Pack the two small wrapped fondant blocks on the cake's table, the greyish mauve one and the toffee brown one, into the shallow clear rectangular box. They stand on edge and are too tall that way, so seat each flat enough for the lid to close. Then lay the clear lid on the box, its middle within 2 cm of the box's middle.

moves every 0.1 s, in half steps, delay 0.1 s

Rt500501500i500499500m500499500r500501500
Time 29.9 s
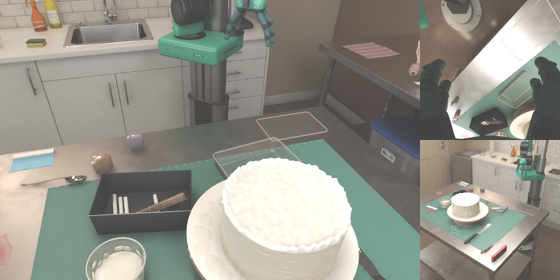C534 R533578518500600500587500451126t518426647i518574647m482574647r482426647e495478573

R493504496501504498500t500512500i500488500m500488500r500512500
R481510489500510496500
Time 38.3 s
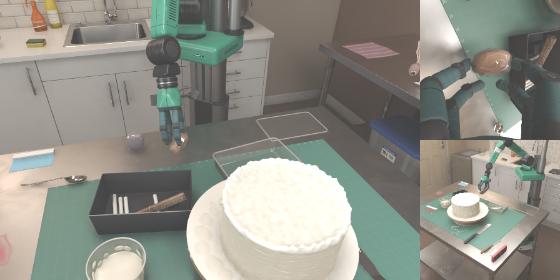C534 R475628442508591459499459409049t518469646i518534646m482517644r482483644e472514517

R577496498499470524500
R575496497499472524500
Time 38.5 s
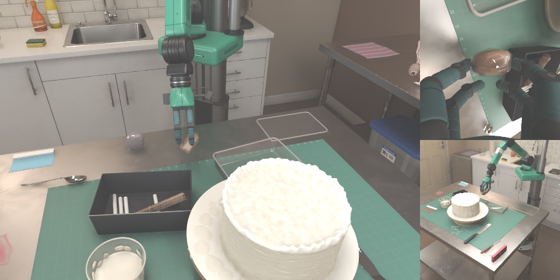C534 R483628442504591459513459410049t518469646i518534646m482517644r482483644e478514517

R574496498498472526500
R577498498498470526500
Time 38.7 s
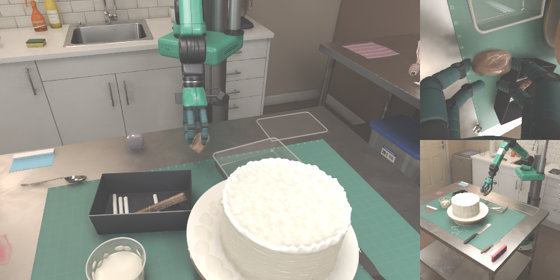C534 R491627442501591459525461411049t518469646i518534646m482517644r482483644e484514518

R580498497498470526500
R580496497498470526500
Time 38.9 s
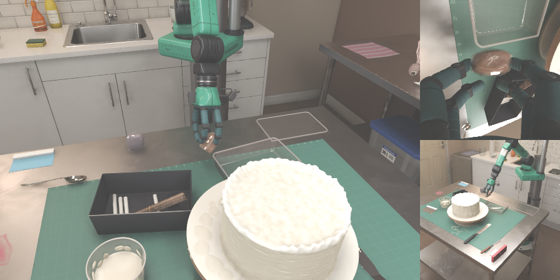C534 R498627442497591459538463415049t518469646i518534646m482517644r482483644e490514518

R579496498497470525500
R579496498497468525500
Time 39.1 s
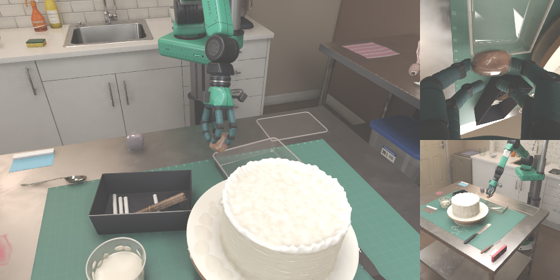C534 R504627441494591458546466418049t518469646i518534646m482517644r482483644e497515518

R579496498498470526500
R579496498498470526500
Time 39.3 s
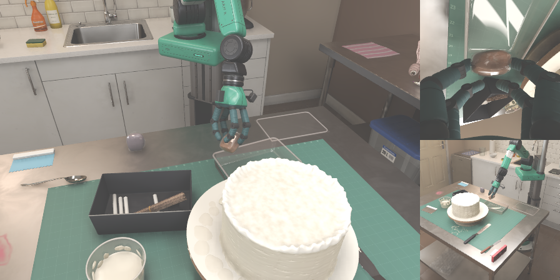C534 R514627441490589456561470426049t518469646i518534646m482517644r482483644e503516519

R580496499498470528500
R579498498498470526500
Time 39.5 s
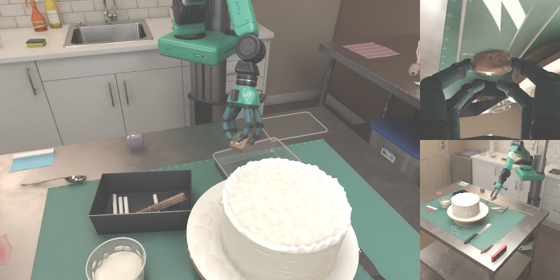C534 R522626441486588454571476434049t518469646i518534646m482517644r482483644e509518520

R575502497498470526500
R571506497498470526500
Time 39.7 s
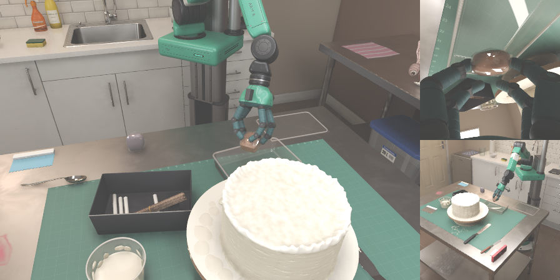C534 R528626441483586452577481439049t518469646i518534646m482517644r482483644e515520521

R561514499497472525500
R551518500498474521500
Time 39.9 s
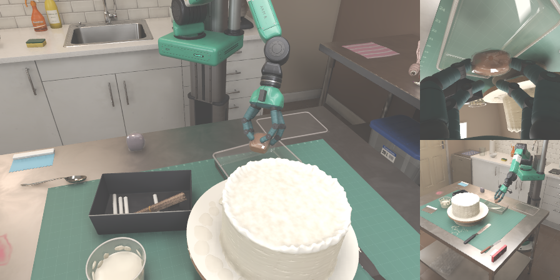C534 R535627440481584450585489448049t518469646i518534646m482517644r482483644e520524521

R533518501499480515500
R522512500499486511500
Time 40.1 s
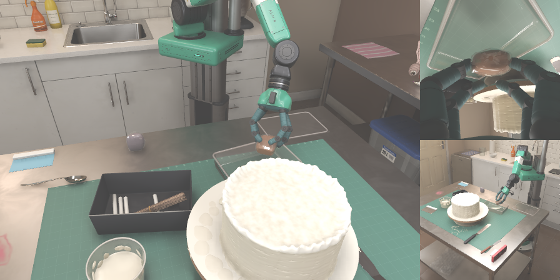C534 R542629440478582447591497458049t518469646i518534646m482517644r482483644e524527522

R512506499
hold
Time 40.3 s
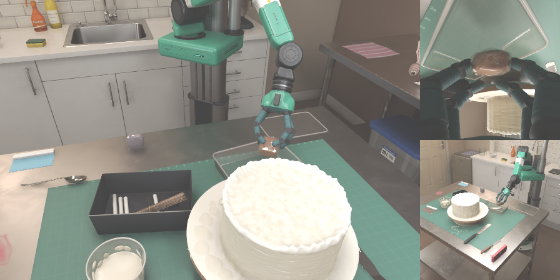C534 R544630440478581446593500462049t518469646i518534646m482517644r482483644e526529522

hold
R497500501500500500500
hold
